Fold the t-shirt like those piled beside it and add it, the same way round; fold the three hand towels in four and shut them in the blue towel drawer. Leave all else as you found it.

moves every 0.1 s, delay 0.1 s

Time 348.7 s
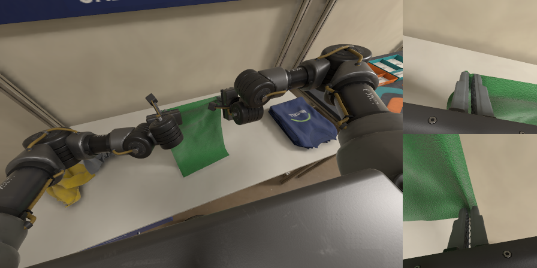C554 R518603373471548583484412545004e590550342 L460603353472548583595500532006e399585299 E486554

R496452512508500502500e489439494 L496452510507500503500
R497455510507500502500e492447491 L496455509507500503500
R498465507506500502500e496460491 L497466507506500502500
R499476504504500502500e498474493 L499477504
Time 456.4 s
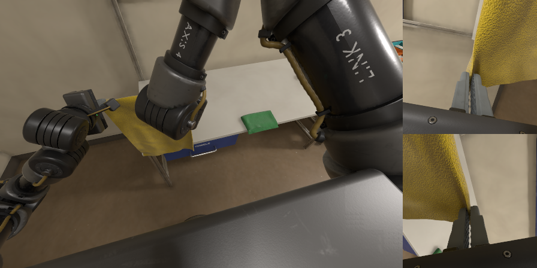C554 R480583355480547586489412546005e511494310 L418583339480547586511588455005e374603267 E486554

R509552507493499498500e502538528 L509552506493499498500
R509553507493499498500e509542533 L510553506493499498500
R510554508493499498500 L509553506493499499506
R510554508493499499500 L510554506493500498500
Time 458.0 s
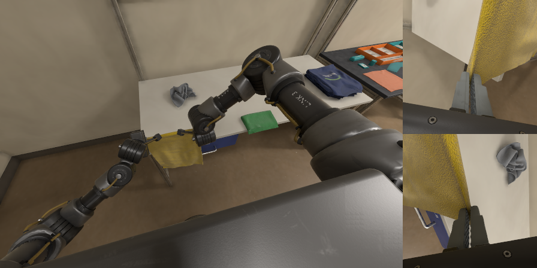C554 R491649364481571568481429568005e544556344 L429649347481570569518571432005e393627251 E486554

L500500499
hold
hold
hold
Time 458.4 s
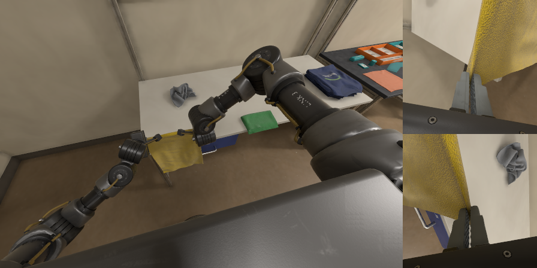C554 R491649365481571568481429568005e544556344 L429649347481570569518571432005e393627251 E486554

hold
hold
hold
B504500500
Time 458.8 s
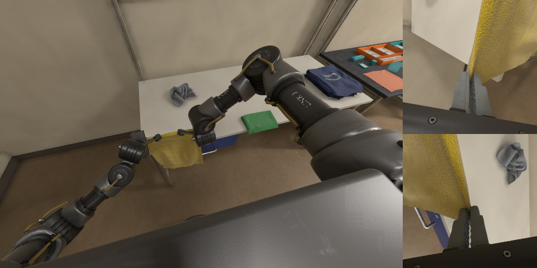C554 R491649364481571568481429568005e544556344 L429649347481570568518571432005e393627251 E486554

B512500500
B523500500
R499502503 B535500501
B545500501
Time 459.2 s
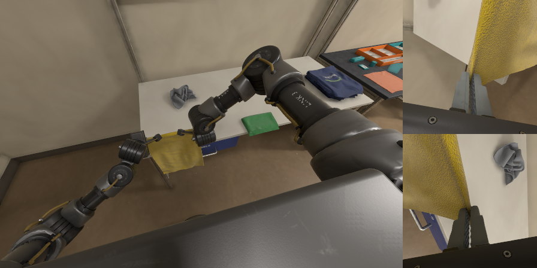C554 R491649365481570569481429568005e544556344 L429649348481570569518571432005e393627251 E486554

B554500501
B560500501
B565500501
B568500500
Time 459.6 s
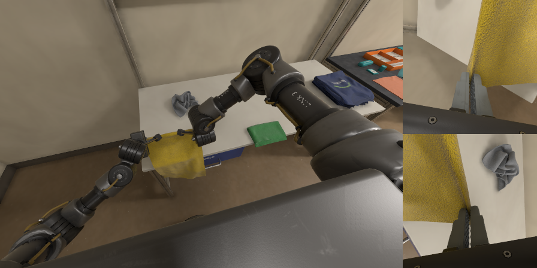C554 R491649364481571568481429568005e545556341 L429649347481570569518571432005e394627248 E486554

L500500501499500500500 B569500500
B569500500
B565500500
B560500500
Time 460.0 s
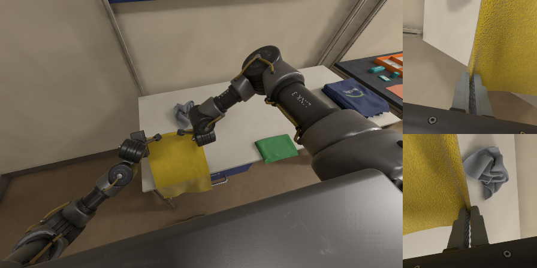C554 R491649364481571568481429568005e545556340 L429649347481571568518570431005e395627247 E486554

B552500500
B543500500
B534500500
B523500500
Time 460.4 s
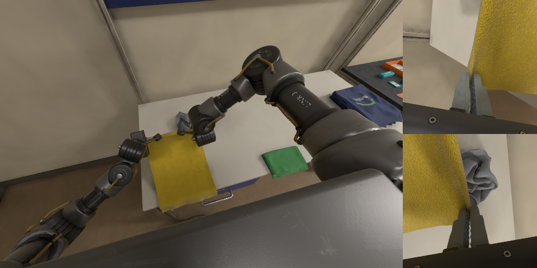C554 R491650364481571568481429568005e544556342 L429650347481571568518570431005e395627248 E486554

B512500500
hold
hold
hold
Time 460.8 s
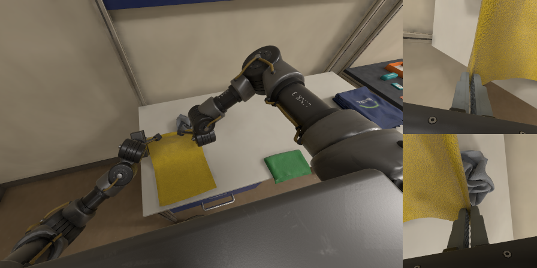C554 R491649364481571568481429568005e544556344 L429649347481571568518570431005e394627251 E486554

hold
hold
hold
hold
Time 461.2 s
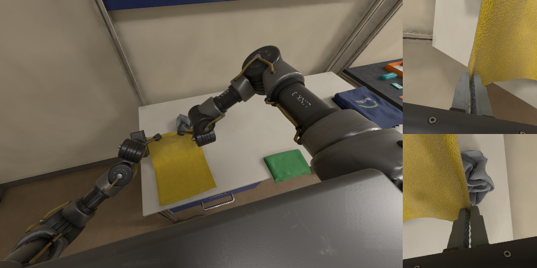C554 R491649364481571568481429568005e544556344 L429649347481571568518570431005e394627251 E486554

hold
hold
hold
hold
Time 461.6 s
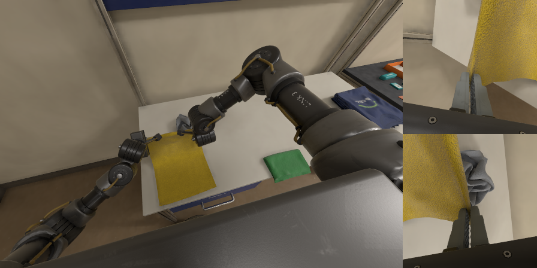C554 R491649365481571568481429568005e544556344 L429649347481571568518571432005e394627251 E486554

hold
R495502512e509507501 L495502512
R490504524e511509501 L490504524
R487506532 L487506531
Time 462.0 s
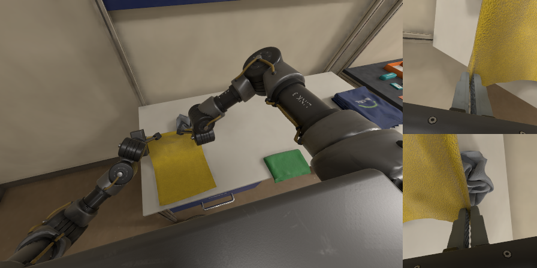C554 R490650367481571568481429568005e545557345 L428650350481571568518570431005e396628251 E486554

R488506531 L487506531
R491504521 L490505521
hold
hold
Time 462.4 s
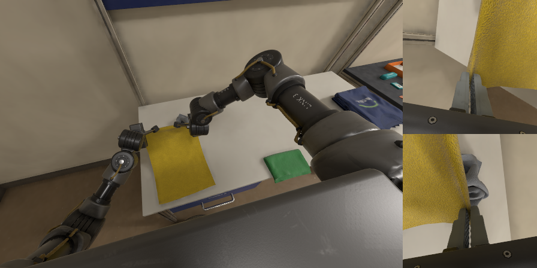C554 R486652377481571568481429568005e546559344 L424652359481571568519570431005e407632252 E486554

R500498499 L500498498
hold
hold
hold
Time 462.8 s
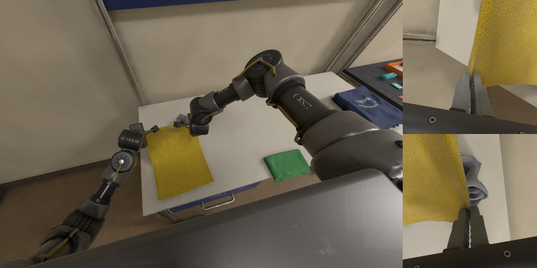C554 R486651377481571568481429568005e546559344 L424651360481571568518571432005e407632253 E486554

R500501501 L500500502
hold
hold
hold
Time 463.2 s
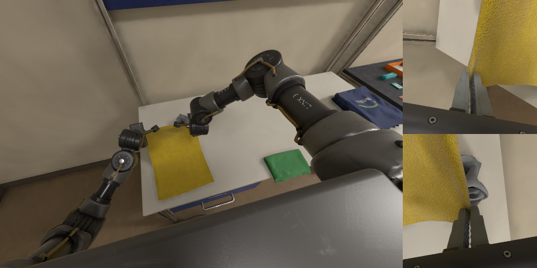C554 R486652377481571568481429568005e546559344 L424651360481571568518571432005e407632253 E486554

hold
hold
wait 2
R502500497 L501499497500499500500
R504500494 L503498493
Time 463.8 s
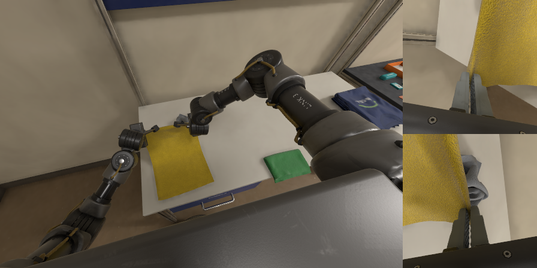C554 R486652377481571568481429568005e546559344 L424651360481571568518571432005e407632253 E486554

R507500489500498500500e511503501 L506496487501499500500
R510501483500497500500e518507502 L509495480501498500500
R513502478501496501500e521509501 L512495473501497500500
R515503473501496501500e517509499 L515496467500497500500
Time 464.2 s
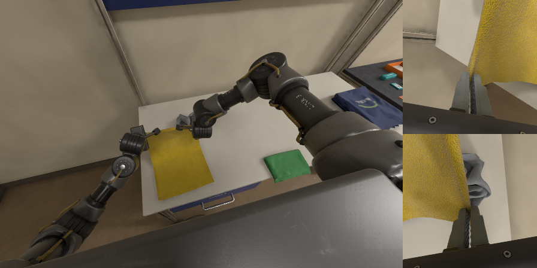C554 R489652372479571568479429567005e549561345 L427650354480570569520571433005e402630252 E486554

R514505470e510510499 L515498464500497500500
R513507468501499500500e502514498 L514500463500497500500
R511511467 L512505462e463443541
R511514467 L513509461e479450537
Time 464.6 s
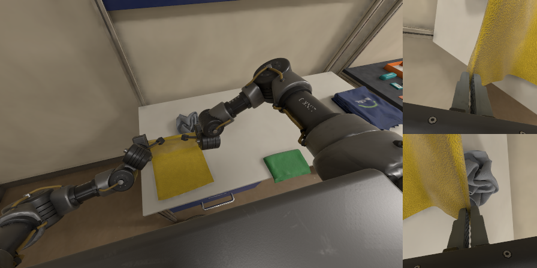C554 R494654361476569568478428566005e554564345 L432650341477569569522573435005e383614263 E486554

R511515468 L513514460e492458534
R511517469 L513518461e504466534
R510519471499500499500 L512522463
R510521473 L511523466
